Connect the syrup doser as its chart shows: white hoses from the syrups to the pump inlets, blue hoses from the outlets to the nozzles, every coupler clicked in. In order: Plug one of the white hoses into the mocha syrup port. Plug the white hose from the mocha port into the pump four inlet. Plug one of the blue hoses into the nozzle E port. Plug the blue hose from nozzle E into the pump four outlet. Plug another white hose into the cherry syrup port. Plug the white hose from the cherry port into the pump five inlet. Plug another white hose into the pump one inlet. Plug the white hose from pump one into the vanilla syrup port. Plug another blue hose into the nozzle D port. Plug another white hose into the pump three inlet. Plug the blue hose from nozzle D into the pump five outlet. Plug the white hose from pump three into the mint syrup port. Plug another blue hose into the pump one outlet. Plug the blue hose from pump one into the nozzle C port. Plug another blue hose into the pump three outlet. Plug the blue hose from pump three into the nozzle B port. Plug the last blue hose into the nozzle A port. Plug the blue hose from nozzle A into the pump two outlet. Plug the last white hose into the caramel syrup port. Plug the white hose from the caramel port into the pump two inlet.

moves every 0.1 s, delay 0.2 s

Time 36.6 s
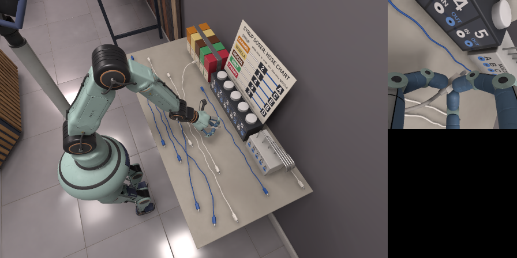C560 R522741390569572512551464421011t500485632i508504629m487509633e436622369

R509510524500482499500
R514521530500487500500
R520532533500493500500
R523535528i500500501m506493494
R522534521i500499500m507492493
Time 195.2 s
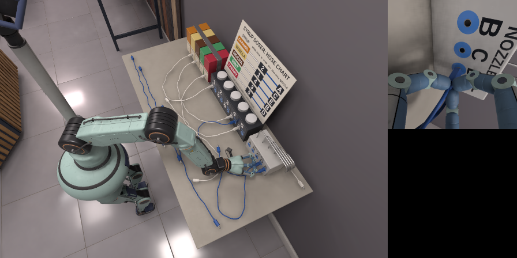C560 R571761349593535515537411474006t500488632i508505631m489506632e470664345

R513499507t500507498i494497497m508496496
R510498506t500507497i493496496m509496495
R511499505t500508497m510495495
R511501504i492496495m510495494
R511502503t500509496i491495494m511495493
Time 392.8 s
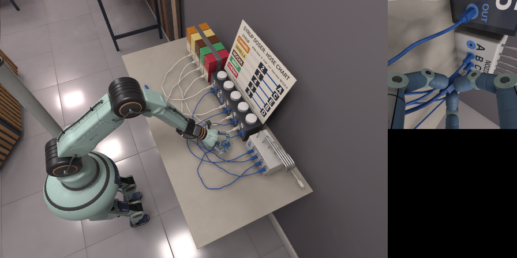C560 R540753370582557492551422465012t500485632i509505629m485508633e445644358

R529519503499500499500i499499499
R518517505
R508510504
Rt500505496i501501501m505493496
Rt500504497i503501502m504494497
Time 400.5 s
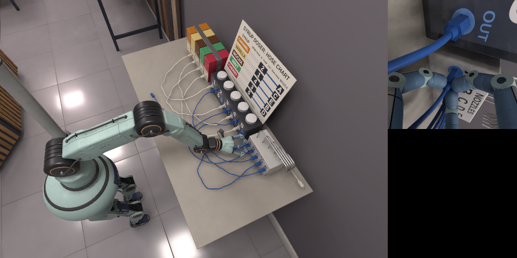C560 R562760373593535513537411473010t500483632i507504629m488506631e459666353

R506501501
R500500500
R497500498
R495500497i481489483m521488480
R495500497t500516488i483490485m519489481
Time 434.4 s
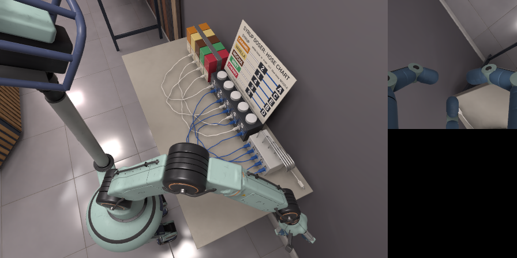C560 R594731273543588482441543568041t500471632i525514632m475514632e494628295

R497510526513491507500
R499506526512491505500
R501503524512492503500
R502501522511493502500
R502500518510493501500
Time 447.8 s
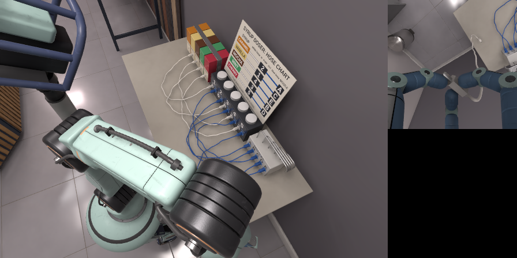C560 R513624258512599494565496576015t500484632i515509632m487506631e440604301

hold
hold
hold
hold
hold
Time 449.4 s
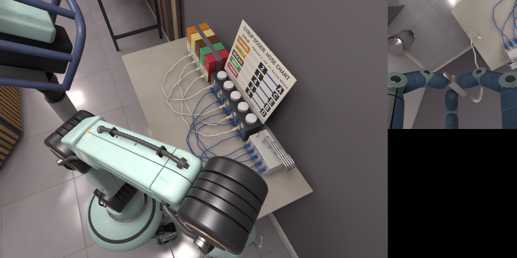C560 R516624260513599495569495572015t500484632i515509632m487506631e442604300

R524500512503513498500t500501499i492496495m506501497
R520500510502511498500t500502499i491496495
R515501507502508498500t500501499i492496495
R508500504t500499500i493497496m505502498
R503500501501502499500i494497496
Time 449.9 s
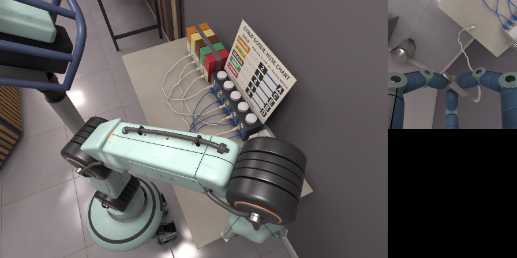C560 R529624266514599495584491553015t500485631i515509632m487506631e450605297

R500500500i493497496
Rt500502499i495497497m503499498
hold
hold
B499502500
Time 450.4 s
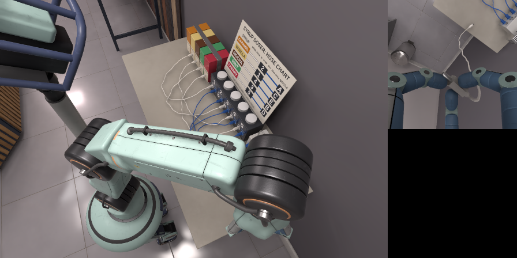C560 R531625267515599496587489549016t500484631i515508632m487506631e451605296

Rm504500498 B498506500
B497510500
Rt500501500 B496513500
B496516500
B495520499
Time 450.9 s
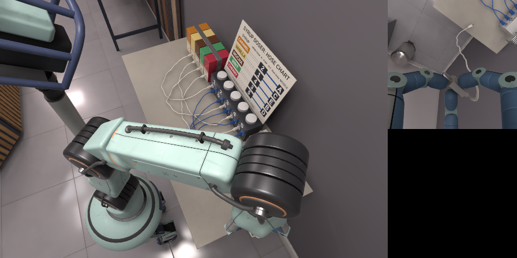C560 R529625269515599496587489549015t500484631i515508632m487506631e449605298

B494523499
B493526500
B493528500
B492530500
B492532500
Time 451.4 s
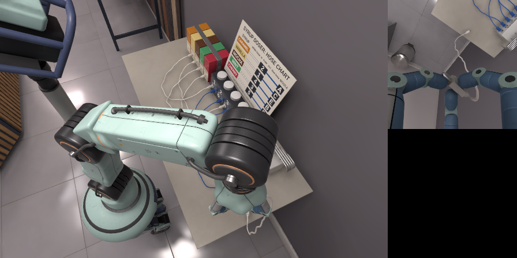C560 R522625278515599496587489549015t500484631i515508632m487506631e442605307

Rt500501499m504501498 B491535500
B491536499
B490537499
B490538500
B490539500
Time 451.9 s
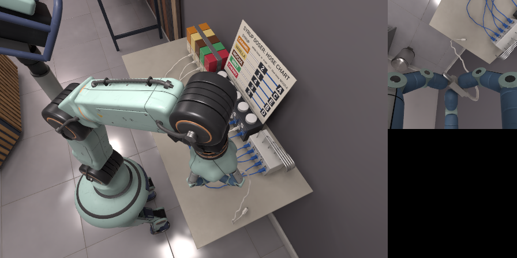C560 R510625292515599496587489549015t500484631i515508632m487506631e430605321

B490539500
Rt500501500 B490539499
B490539499
B490538500
B490537500
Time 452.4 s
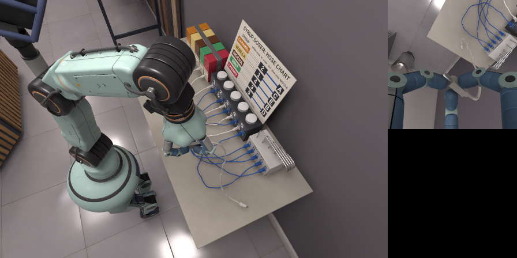C560 R496625309515599496587489549015t500485631i515508632m487506631e416605338

B491535500
B491534499
B492533499
B492531500
B493528500
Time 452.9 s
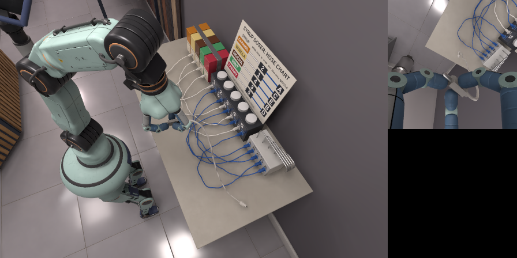C560 R483625324515599496587489548015t500484631i515508632m487506631e403605353

B493526500
B494524500
B495520500
B496517500
B496514500
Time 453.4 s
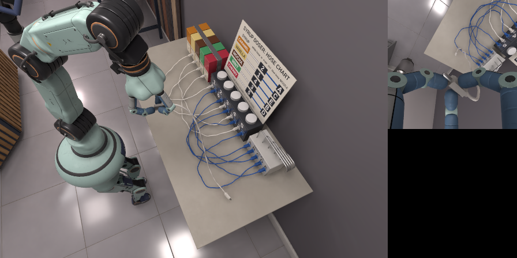C560 R473625336515599496587489548015t500484631i515508632m487506631e393605365

B497510500
Ri495498497 B498507499
hold
hold
hold
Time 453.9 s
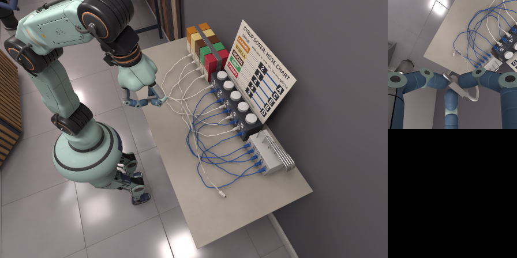C560 R468624341515599496587489548015t500484631i515508632m487506631e389605371

hold
Rm505501498
hold
hold
Ri495497497
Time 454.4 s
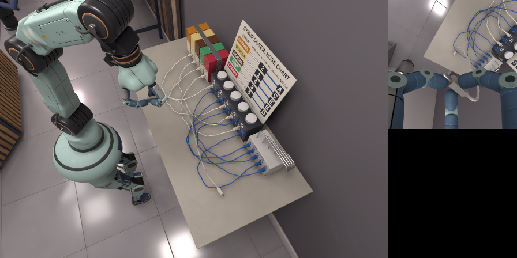C560 R469625341515599496587489548015t500485631i515509632m487506631e389605371

hold
hold
hold
hold
hold
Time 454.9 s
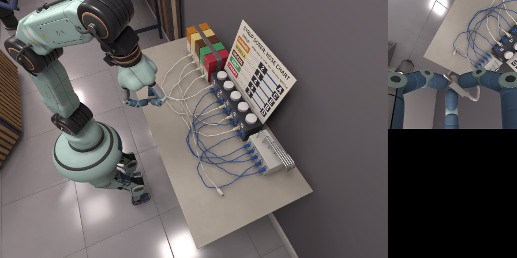C560 R468625341515599496587489548015t500485631i515509632m487506631e389605371

hold
hold
hold
hold
R495497509501503499500
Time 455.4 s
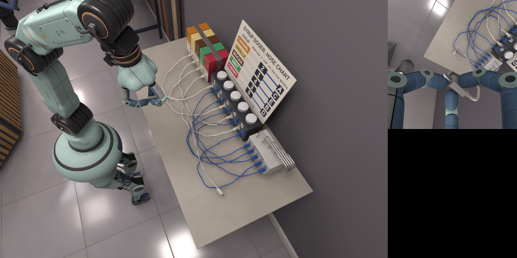C560 R468625341515599496587489548015t500485631i515509632m487506631e389605371

R490493519502507497500
R484490529502511496500
R480488536503514496500
R478488540505516496500i494497496m505501497
R478488542506517496500i493497496m506500497
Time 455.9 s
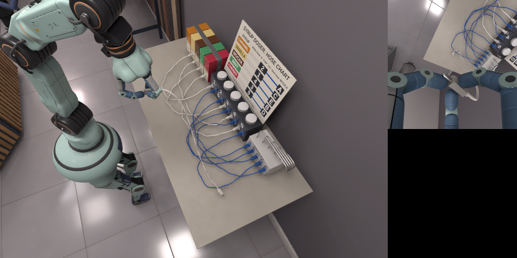C560 R465622348518598496591485539015t500485631i515509632m487506631e382604374

R478490544507516496500t500502499i492496495m507500496
R477492547508515497500m507499496
R477495548508513499500
R478497549508512500500
R479499549509512501500
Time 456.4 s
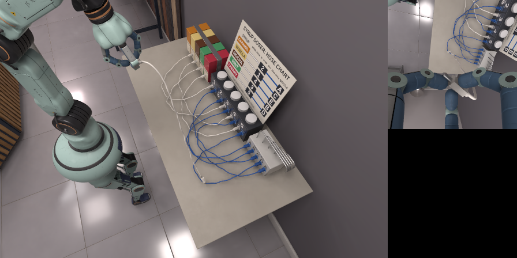C560 R452617371524597500597476509015t500485631i515509632m487506631e365604378

R479501550509512502500
R480505549508511503500
R481509549508511503500
R482514548507510504500
R483519547506509504500
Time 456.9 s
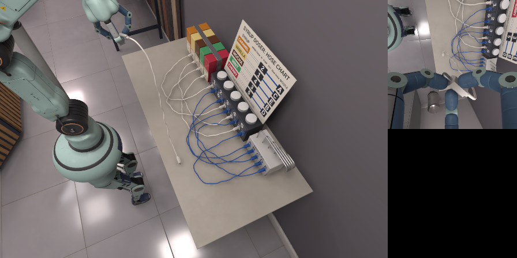C560 R440617398523597507596478483015t500485631i515509632m487506631e357604370

R485525546505508505500
R487529544503506506500
R489533542502506507500
R490536541501506506500m507500496
R490538540501506506500
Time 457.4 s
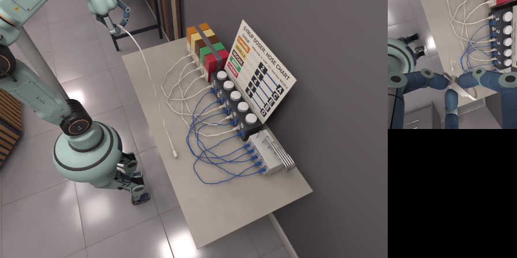C560 R430628423517598511593487466015t500485631i515509632m487506631e361604363

R489538539500506506500
R490538538499506505500
R490539539499506505500
R490539538499505504500
R489540538499504503500
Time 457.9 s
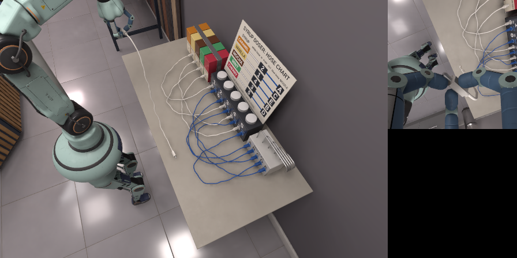C560 R423648443509599508589496455015t500485631i515509632m487506631e370603368

R489540537499503503500
R490540536499503503500
R490541537499504503500
R490541537499504502500t500501500
R490542535498503502500
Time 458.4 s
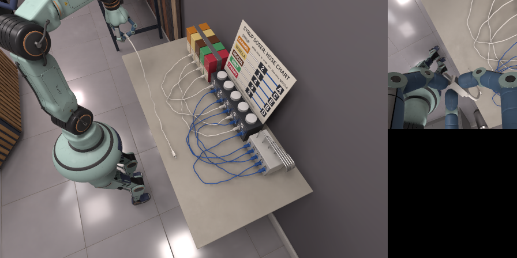C560 R417669463503600504585499448015t500485631i515509632m487506631e378604382

R490543534498503502500
R491543533499503502500m508500495
R490545532499502501500
R491546530499502501500
R491547529499502501500i491497495
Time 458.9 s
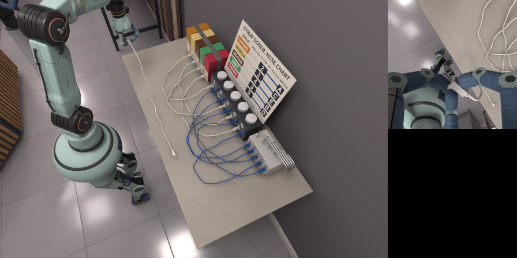C560 R411691481500600500581500442015t500485631i515509632m487506631e384609401

R492547528499502500500
R492548527499501500500
R492548526499501501500
R493548525499501501500
R493550525500501500500
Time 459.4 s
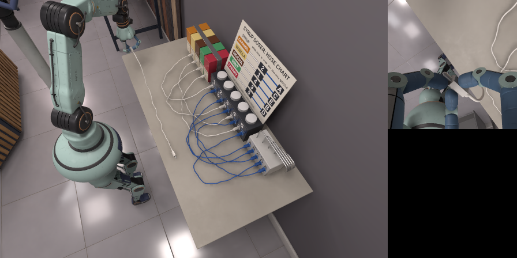C560 R405716496499600496579498439015t500485631i515509632m488506631e387618421

R494550524501501499500
R495550523502501499500m507501496
R495551523503501499500
R495550522
R496550520503500499500
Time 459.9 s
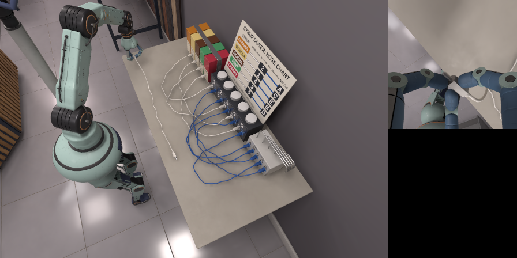C560 R401742509499600495578498437015t500485631i515509632m487506631e388634440

R497546517503500499500i491496494
R497541513
R499532509502500500500
R500522504i493497496m505500497
R500512501t500501500i498499499m502500499
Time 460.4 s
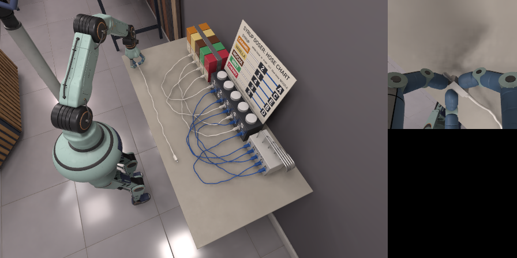C560 R398767519500600499577499436015t500485631i515509632m487506631e388650453

Rt500499500i501501500m499501500
Rt500497500i503502500m497502500
Rt500494500i505503500m495503500
Rt500486501i511506500m489507501
Rt500489502i508505501m490507502
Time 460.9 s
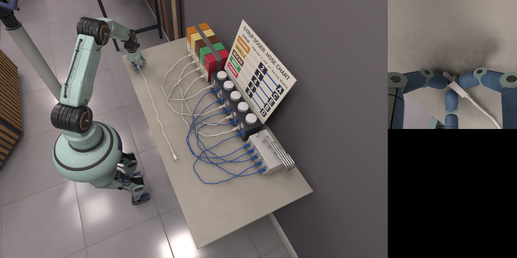C560 R398773520500600500577500436017t500484631i516510632m486506630e389654455

Rt500493501i505503501
hold
hold
hold
hold
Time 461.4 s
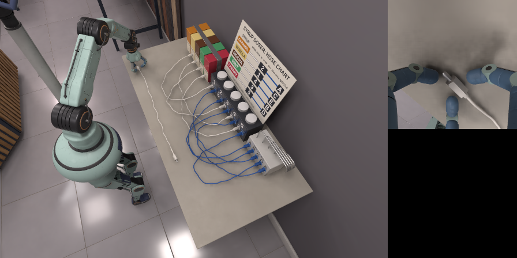C560 R398773520500600500577500436042t500471633i525515633m475514632e389654455

R500499500
R500498500
R500497500
R500495500
R500490500t500505500i496497500m504498500
R500480500t500504499i497498498m502499499
R500471500t500504500i496498500m504498500
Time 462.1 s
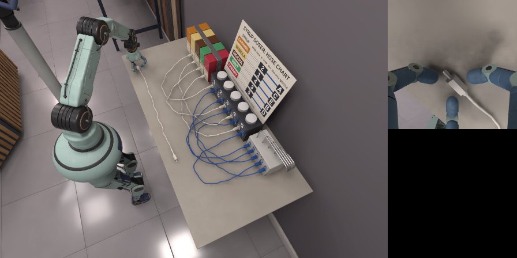C560 R398772520500600500577500436042t500471633i525515633m475514632e389653454

R500462500t500502499i498499499m502499499
R500457500t500501501i499499501m502499501
R500454500t500501499i497498499m502499499
R500457500t500499500i500500501m500500501
R500473500t500500501
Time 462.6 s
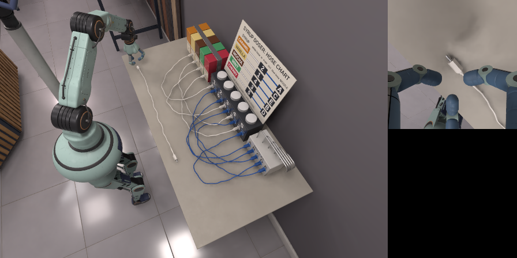C560 R398755520500600500577500436033t500476632i521512632m479512632e387644449

R500491500t500500501
hold
hold
hold
hold
